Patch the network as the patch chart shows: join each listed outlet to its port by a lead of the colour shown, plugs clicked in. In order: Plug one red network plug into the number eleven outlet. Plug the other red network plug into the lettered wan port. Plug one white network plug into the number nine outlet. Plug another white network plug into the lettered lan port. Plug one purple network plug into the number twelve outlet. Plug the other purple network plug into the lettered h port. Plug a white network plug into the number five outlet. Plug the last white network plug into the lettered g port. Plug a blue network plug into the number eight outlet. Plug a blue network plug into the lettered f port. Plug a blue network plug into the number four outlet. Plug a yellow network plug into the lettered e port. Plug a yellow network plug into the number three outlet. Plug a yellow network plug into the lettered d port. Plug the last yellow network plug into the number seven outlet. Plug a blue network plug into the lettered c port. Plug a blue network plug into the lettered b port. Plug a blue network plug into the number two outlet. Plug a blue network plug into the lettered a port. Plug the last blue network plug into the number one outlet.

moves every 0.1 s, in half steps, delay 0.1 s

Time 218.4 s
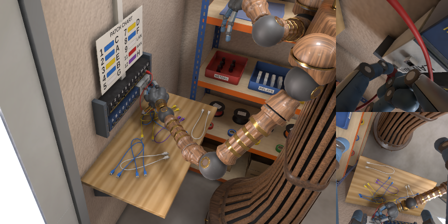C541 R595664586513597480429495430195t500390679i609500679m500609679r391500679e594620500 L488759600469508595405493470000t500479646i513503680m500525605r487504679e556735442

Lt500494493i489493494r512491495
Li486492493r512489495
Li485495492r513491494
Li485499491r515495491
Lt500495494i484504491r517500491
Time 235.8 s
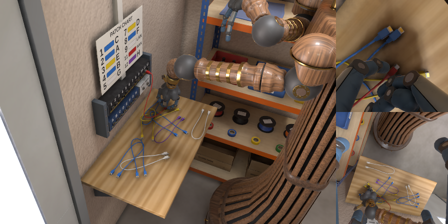C541 R595664586513597479429495430195t500390679i609500679m500609679r391500679e594620500 L511807613488598516539490592000t500479647i519500679m500524605r481500679e529674519

Lr499500500
L502502500
Lt500495494
Lt500495495
Lt500495496
Li492500499r508500499
hold
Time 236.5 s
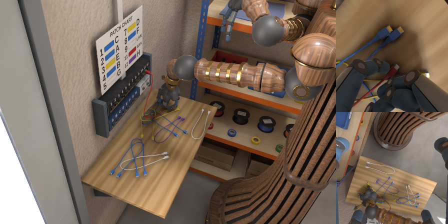C541 R595664586513597479429495430195t500390679i609500679m500609679r391500679e594620500 L512807613488598516539490592000t500479647i519500679m500525604r482500678e529674519

Lt500495492i492500499
Li492500499r508500499
Lt500495492
Li492501499
Li492502498r508501498
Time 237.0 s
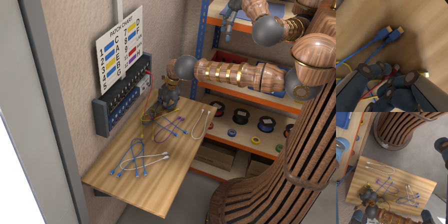C541 R595664586513597479429495430195t500390679i609500679m500609679r391500679e594620500 L511807613488598516539490592000t500479646i514499680m500524605r487500680e529674519

Lt500495494i490502496r508501498
L502502500t500495495i487503493r509501497
Lt500495496r512501494
hold
hold
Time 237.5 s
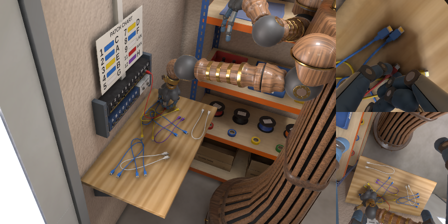C541 R595664586513597479429495430195t500390679i609500679m500609679r391500679e594620500 L511806612488598516539490592000t500479648i513500681m500525605r487501681e529674519

hold
L502498502
L502494502
L502488500
L504480500
